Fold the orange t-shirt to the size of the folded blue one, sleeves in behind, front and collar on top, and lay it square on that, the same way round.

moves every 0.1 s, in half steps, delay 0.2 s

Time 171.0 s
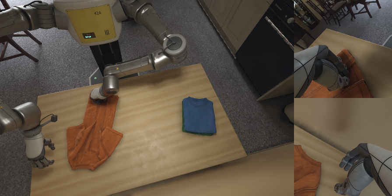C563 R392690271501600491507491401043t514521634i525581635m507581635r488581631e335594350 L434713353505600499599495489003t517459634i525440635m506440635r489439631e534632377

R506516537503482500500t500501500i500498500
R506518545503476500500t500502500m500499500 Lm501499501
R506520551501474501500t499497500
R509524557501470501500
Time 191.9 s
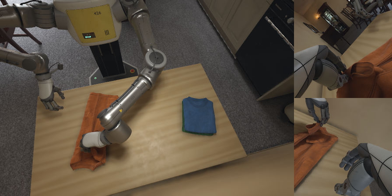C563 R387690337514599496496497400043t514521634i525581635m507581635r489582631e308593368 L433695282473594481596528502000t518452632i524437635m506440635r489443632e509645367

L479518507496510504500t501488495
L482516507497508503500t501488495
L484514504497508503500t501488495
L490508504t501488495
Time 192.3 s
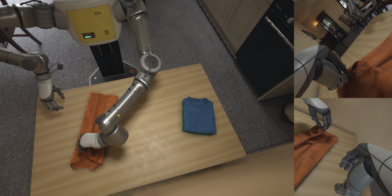C563 R387690337514599496496497400043t514521634i525581635m507581635r489582631e308593368 L428700283467593481595532493000t518452632i524437635m506440635r489443632e503650366

Lt500488495
L501498504t500488495
Lt501488495
Lt501488495
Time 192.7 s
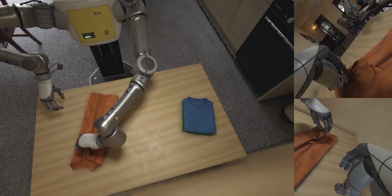C563 R387690337514599496496497400043t514521634i525581635m507581635r489582631e308593368 L425702283465592482594533489000t518452632i524437635m506440635r489443632e499652366

Lt501488495
Lt500488495
L500498506t500488495
L497502508t501488495
L496506513t501488495
L494504514t501488495
L496504513t500490496i499511496m500503498
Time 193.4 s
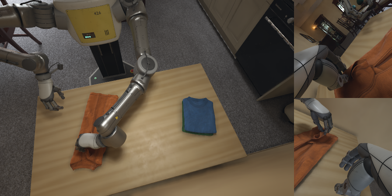C563 R387690338514599496496497400043t514521634i525581635m507581635r489582631e308593368 L425703283466592482594533489000t518452632i524437635m506440635r489443632e500652366

L497502508t499500499i500504498m500498499r500494500
L499502504t497514502i500494500m500490501r500488500
L497500503t497520502i500489500m500487501r500490499
L493500504t497518502i500488501r500490500
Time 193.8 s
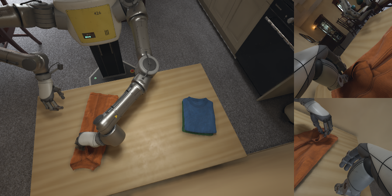C563 R387690338514599496496497400043t514521634i525581635m507581635r489582631e308593368 L424704285466592482594533489000t518452632i525438635m506439634r489441631e501654367

L489498506t498509501i500494500r500493500
L483498506
L476494507
L473490510
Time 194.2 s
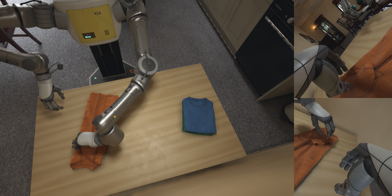C563 R387690337514599496496497400043t514521634i525581635m507581635r489582631e308593368 L422705285466592482594533489029t515472634i525426635m506426635r489428631e500654367

L475484511e490488496
L480474514500498500500
L493458516501496499500
L503450520504492496500
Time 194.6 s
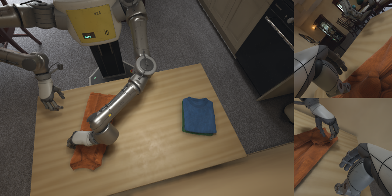C563 R387690337514599496496497400043t514521634i525581635m507581635r489582631e308593368 L416703287466592482594533489030t515473634i525426635m506426635r489426631e498653366

L510452521504488496500
L509462520506490497500
L506480511
L501494504500498500500
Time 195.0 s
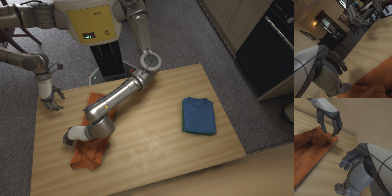C563 R387690338514599496496497400043t514521634i525581635m507581635r489582631e308593368 L416694290469593482595531496030t515473634i525426635m506426635r489426631e506646366

hold
hold
L511486514503492497500t500502500i500498500m500498500r500497500e516480501
L521474524507484496500t500503500i500497500m500497500r500496500e541456510
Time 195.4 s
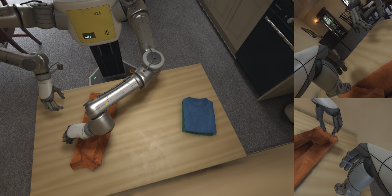C563 R387690337514599496496497400043t514521634i525581635m507581635r489582631e308593368 L416692291470594482595530499030t515473634i525426635m506426635r489426631e508645367

L530472530507478496500r500497500e548450511
L534476531507476496500
L538478532507474496500
L540482534510472496500
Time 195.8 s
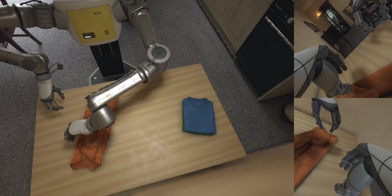C563 R387690338514599496496497400043t514521634i525581635m507581635r489582631e308593368 L420688295475595483596527510035t514475634i525424635m506424635r489422631e516636368

L538488535510472496500
R503498503t500502500i500499500m500498500r500498500 L536494535508472497500e527436521
R510500507i500499500m500499500r500496500 L536498535510472499500
R516504513499500499500t500507500i500497500m500498500 L536500538511472500500
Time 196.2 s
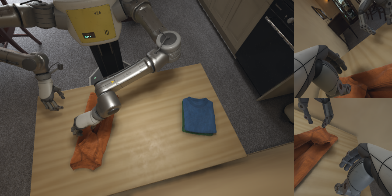C563 R387690338514599496496497400043t514521634i525581635m507581635r489582631e308593368 L429685302481597484592523532036t514475634i525423635m506423635r489422631e526622373

R523506514t500501500i500499500r500499500 L537502539511472500500
R526508517t500501500r500499500e538500467 L537504539511472500500
R527510518500502500500t500498500i500499500m500498500 L536504538511474500500
R530510521499502499500 L533504538510474501500
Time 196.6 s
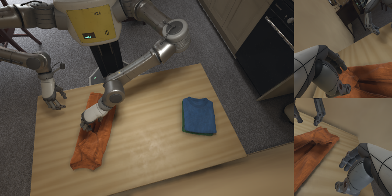C563 R390691339515599496496496400037t515526634i525578635m507579635r489578631e311594365 L437685310485598488583519552036t514475634i525423635m506423635r489422631e534615379

R533512521 L530506541510472501500
R534512522499500499500 L527506544510472501500
R534512522 L524508544508474503500
R534512522500500497500 L519508544508474503500
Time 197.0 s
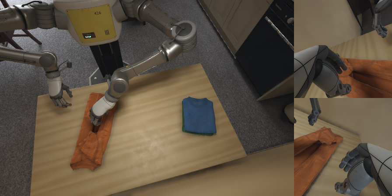C563 R396693343515599495495496400037t514524634i525578635m507577635r489577631e321595357 L444686318487599493570514569036t514475634i525423635m506423635r489422631e543621384

R535514524e561508467 L513508547508474503500
R535512524e588484468 L509512548508476503500e514520511
R535512524499500499500e605468474 L507516549507476501500e511524511
R534512522e592482478 L506520551506476503500e510532510
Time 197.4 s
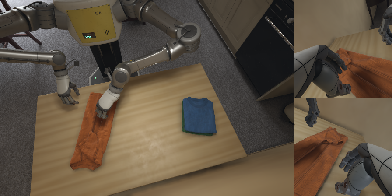C563 R404696348517598495495496400037t514524634i525577635m507577635r489577631e332597350 L448688328486599496554511583036t514475634i525423635m506423635r489422631e549628389

R531510522499502499500e571504480 L506526551506478503500
R528510520 L503530551506478503500
R524512518 L502532549504478504500
R524510515 L502532549504480504500
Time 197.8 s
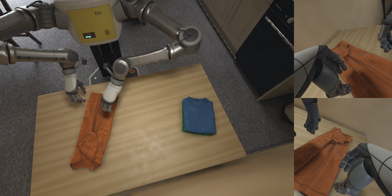C563 R411699352518598494494495400037t514524634i525577635m507577635r489577631e352594345 L450693339484599498538508592036t514475634i525423635m506423635r489422631e552634392

R521506515500500497500 L502532547504482501500
R517506514 L500528542504484501500
R510504507 L499516527501490501500
R503500503 L499504510
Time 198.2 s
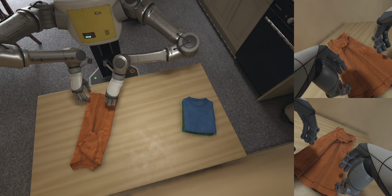C563 R416701356518598494494495400037t514524634i525577635m507577635r489577631e361598342 L451700349481598498523506597036t514475634i525423635m506423635r489422631e553645394

hold
hold
hold
hold
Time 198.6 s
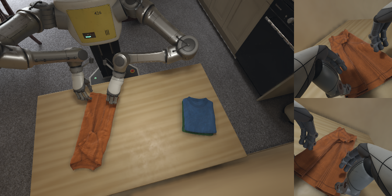C563 R418702357519598494494495400037t514524634i525577635m507577635r489577631e363600341 L451702352480598498518506598036t514475634i525423635m506423635r489422631e553649395

hold
R497498500
hold
hold
L499500501
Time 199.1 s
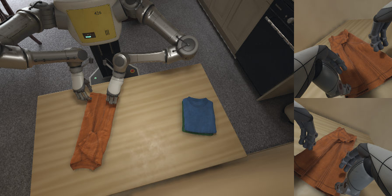C563 R418702356519598494494495400037t514524634i525577635m507577635r489577631e362599341 L451702352480598498518505598036t514475634i525423635m506423635r489422631e553649395

hold
R500502503 L499502501
R501510504 L499508504
R500516506499500501500 L500514506
R500520506497500500500 L500520506
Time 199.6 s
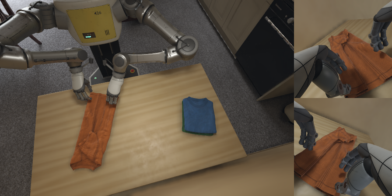C563 R418702356519598494494495400037t514524634i525577635m507577635r489577631e362600341 L450703352480598498518505598036t514475634i525423635m506423635r489422631e553649394

R501522507 L501522507497500500500e501518507
R501524507497502500500 L501524507e503520508
R500524506 L501524504497498500500e503524508
R501522507 L501524504e503524508
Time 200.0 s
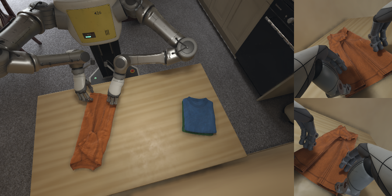C563 R418707357519598492494493400037t514524634i525577635m507577635r489577631e366605339 L451707353480598497518507598036t514475634i525423635m506423635r489422631e553653396

R500520506497500500500 L500520506499500501500e501520510
R500518506 L500516506e501518510
R500512506 L500512506e500512506
R500504503 L500506503499500499500m500499500e500504500
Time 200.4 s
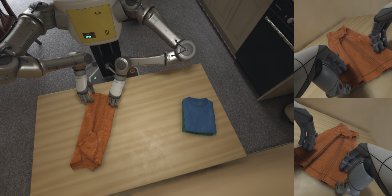C563 R418712358519598491493492401037t514524634i525577635m507577635r489577631e370612338 L451712354480598496518508598036t514475634i525423635m506423635r489422631e553658397

hold
Lt500503500
hold
Rt500500501i500497500m500498500r500498500 Lt500501500i500499500r500503500
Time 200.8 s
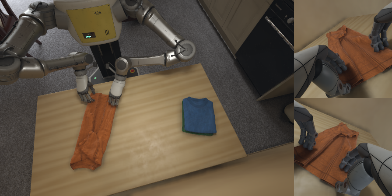C563 R418713359519598491493492401035t515526633i525577635m507577635r489577631e370613337 L451713354480598495518508598035t515474634i525423635m506423635r489422631e553658398

R499504499497500500500t500504500r500495500 L500506500499500501500t500494500i500503500m500501500r500505500
Rt501512498i500493499m500495499r500495500 Lt501486497i499508498m500503499
R500504497t502519495i499490498m500493498r500496500 L499506499497498500500t501481496i499510498m500505499r500503500
R500502497497502500500t501517495i499491497m500493498r500496500 L497504497t501485496i499509498m500506499r500503500
Rt500511497i499493498m500494499r500496500 L499502499497500500500t500491497m500505499r500503500
